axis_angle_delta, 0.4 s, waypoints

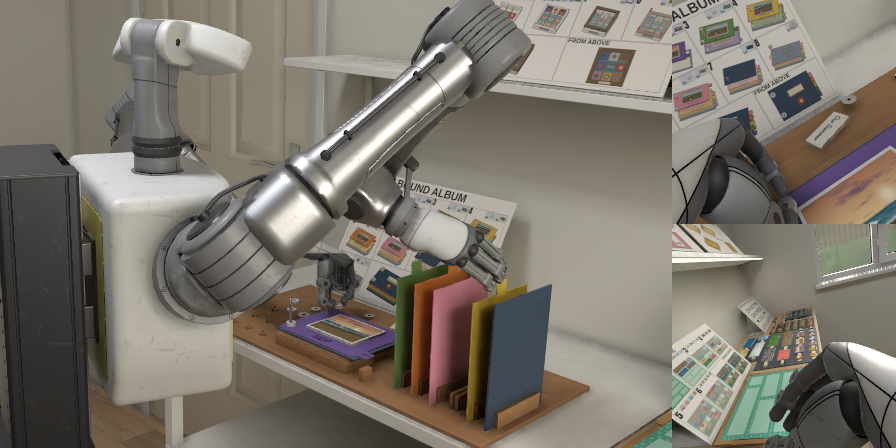R 544 -79 284, 76 8 -65, 15 -99 5, 12, tips 16 36 134, 25 65 135, 6 65 135, -12 66 131. L 518 397 65, 5 -21 -98, -97 -24 0, 4, tips 17 -35 122, 18 -64 124, 7 -48 71, -11 -44 65. Base. Camera -232 -1168 697, 41 87 -26, 91 -42 3

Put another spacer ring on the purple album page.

right position: 0.0 0.1 0.0; gripper: 1.3; thumb: 0.0 0.0 0.0; ring: 0.0 0.0 0.0
left position: 0.0 0.1 0.3; rotation: -0.88 -0.14 0.46 0.3; gripper: 0.0; thumb: 0.0 -0.5 -0.1; index: 0.1 0.4 -0.2; middle: -0.1 0.0 0.0; ring: 0.0 -0.1 -0.1
base: 0.0 0.0 0.0
